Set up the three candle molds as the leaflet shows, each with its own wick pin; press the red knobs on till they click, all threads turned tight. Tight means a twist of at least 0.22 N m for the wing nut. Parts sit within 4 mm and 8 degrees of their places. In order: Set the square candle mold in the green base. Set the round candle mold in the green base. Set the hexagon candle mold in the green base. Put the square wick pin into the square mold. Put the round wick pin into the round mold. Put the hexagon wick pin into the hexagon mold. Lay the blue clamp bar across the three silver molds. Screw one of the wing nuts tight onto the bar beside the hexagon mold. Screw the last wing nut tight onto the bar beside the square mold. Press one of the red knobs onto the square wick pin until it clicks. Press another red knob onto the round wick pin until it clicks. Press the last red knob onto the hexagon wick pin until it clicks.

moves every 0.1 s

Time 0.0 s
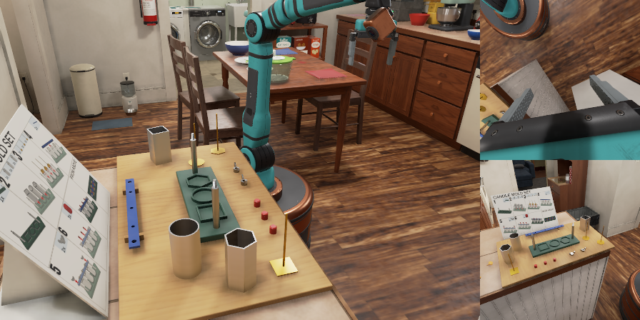C528 R600574552500600500600500502110

R499499501
B505500500
B517500500
B533500500
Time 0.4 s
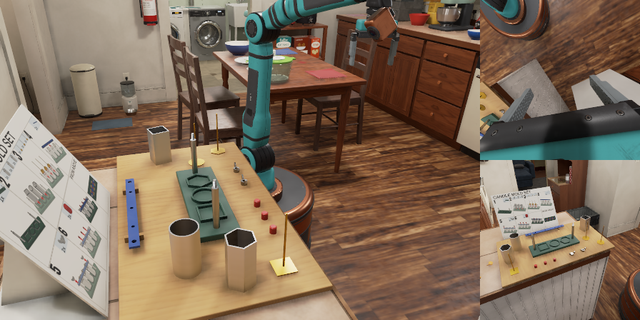C528 R600574548500600500600500502110

B546500500
B555500500
B558500500
B555500500
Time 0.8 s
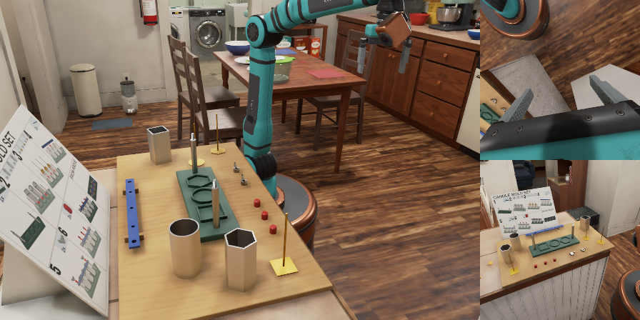C528 R601574524500600500600500502110

B545500500
B531500500
B515500500
hold
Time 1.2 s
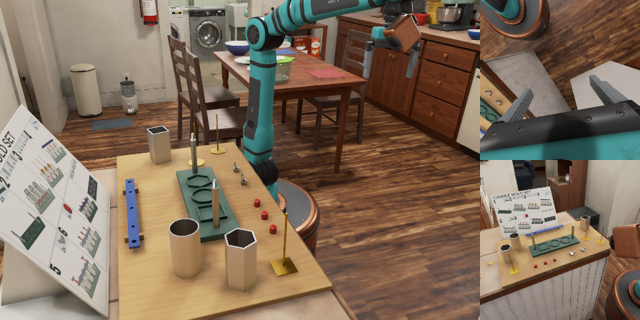C528 R601574514500600500600500502110

hold
hold
hold
hold
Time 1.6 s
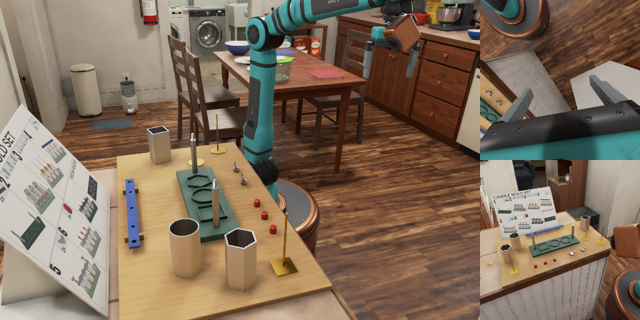C528 R601574514500600500600500502110

hold
R492500499499501500500
R483502496498503500500
R467506490497506500500
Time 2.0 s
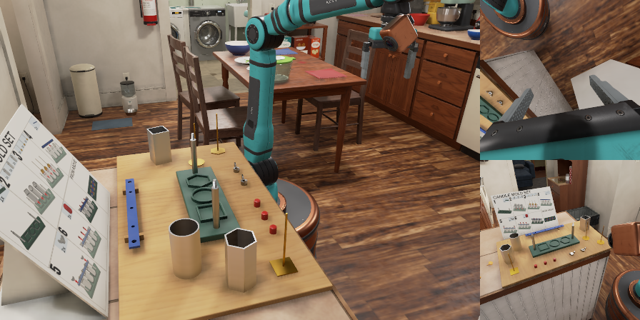C528 R598575513500600499600500500110

R453508485495509500496
R442511481494511500500
R436511480493512501495
R433512481493513501500
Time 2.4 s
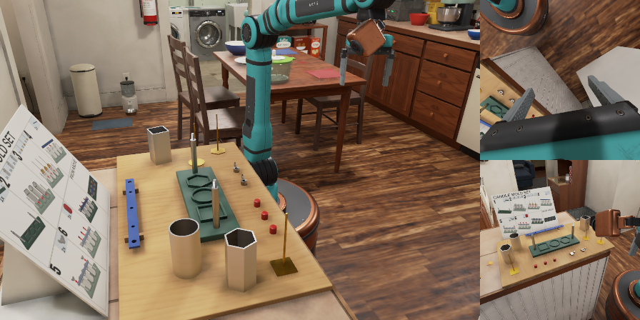C528 R580579506499600493599500488104

R432513482493513502496
R431513486493513502500
R431513491493513502497
R430513496493513502500
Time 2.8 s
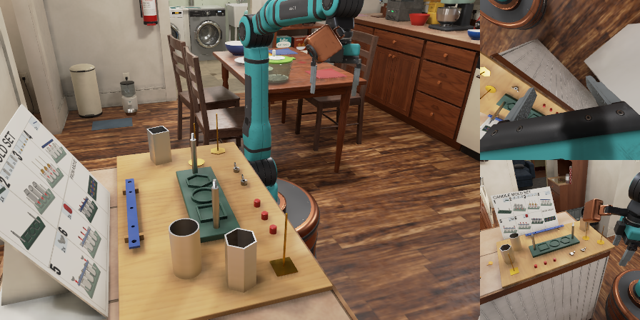C528 R558583502497599487596499474097

R429513498493513503496
R429513499493512503500
R429513500494512504496
R429513500494513504500
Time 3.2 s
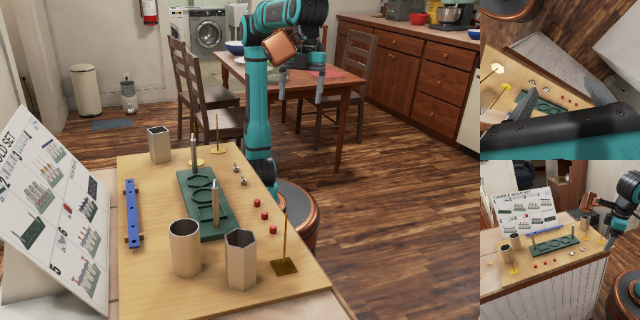C528 R536588501492598481592499461089

R429513501494513504496
R429513501493513504500
R429513501494513504496
R429513501494513505500
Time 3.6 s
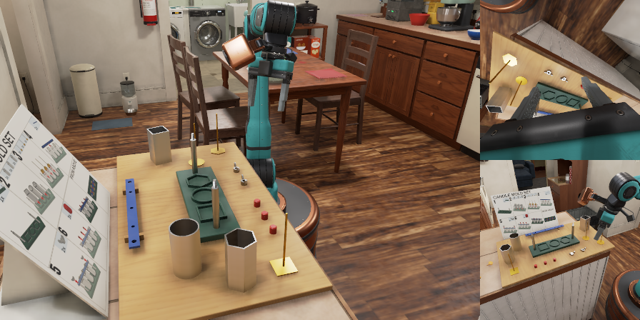C528 R513592500486596476585499448081

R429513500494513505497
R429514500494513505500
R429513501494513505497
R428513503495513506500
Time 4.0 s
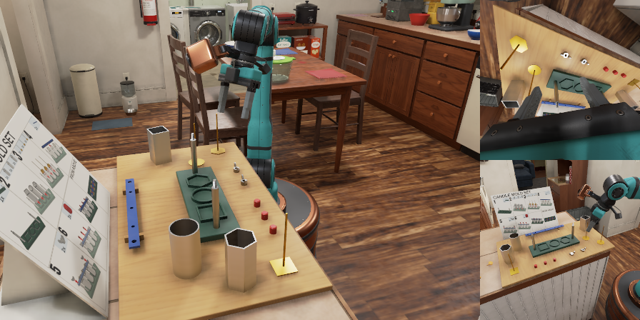C528 R490597500478594472577499436075

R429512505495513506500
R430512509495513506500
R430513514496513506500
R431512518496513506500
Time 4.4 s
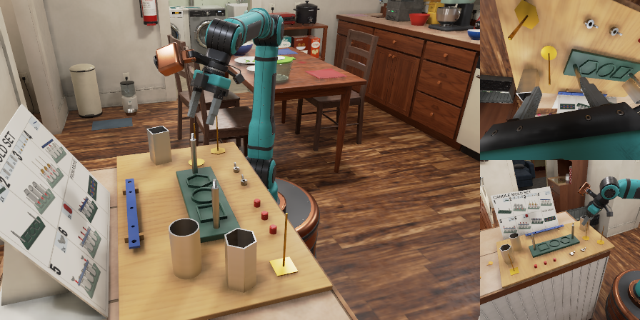C528 R467602502469591472567499425075

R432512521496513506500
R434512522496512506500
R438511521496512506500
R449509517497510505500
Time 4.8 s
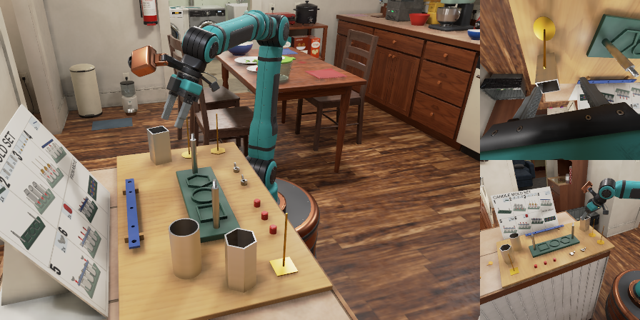C528 R446606509460588472556499417075

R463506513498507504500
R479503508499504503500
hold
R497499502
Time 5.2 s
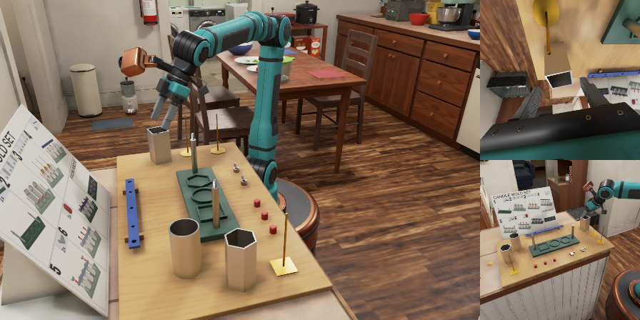C528 R438607511457586473552499415075

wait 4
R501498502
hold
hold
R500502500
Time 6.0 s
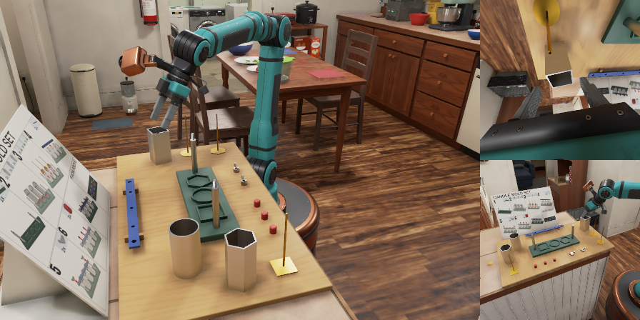C528 R438607511456586473552500415075

R499506499
R498512497
R497515497
R496517497500500501500
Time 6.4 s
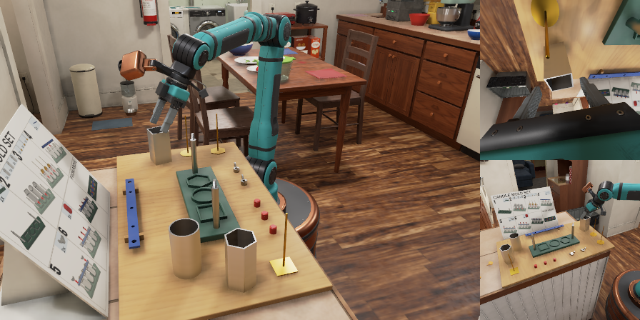C528 R438610510456586473552500415075

R496517498
R497514498
R497510499500500500500
R498506500
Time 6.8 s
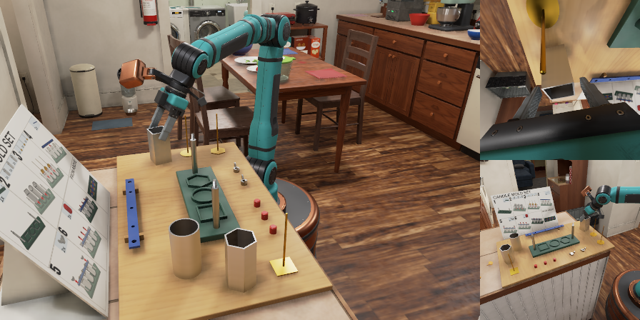C528 R437616509456586473552500415075

hold
hold
R501499501500500500469
hold
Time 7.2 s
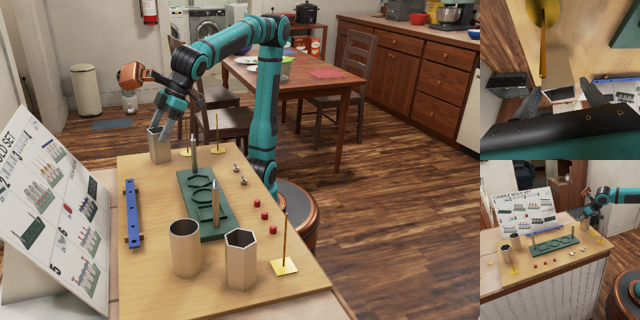C528 R436616509456586473552500414072

hold
hold
hold
R500498501500500500492
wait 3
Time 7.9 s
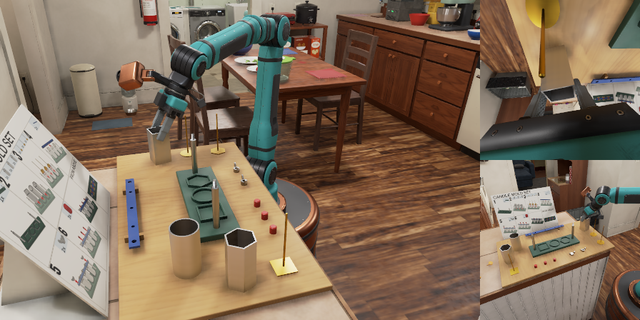C528 R436616509456586474552500414050

R501495501
R501490500500499500500
R501480497500495500500
R501472491500490500500
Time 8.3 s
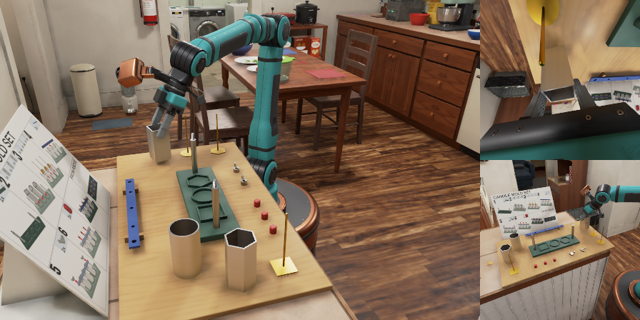C528 R436613508457586473554501416050

R501470478499485500500
R501475463499481500500
R501484448499478500500
R503491439500476500500
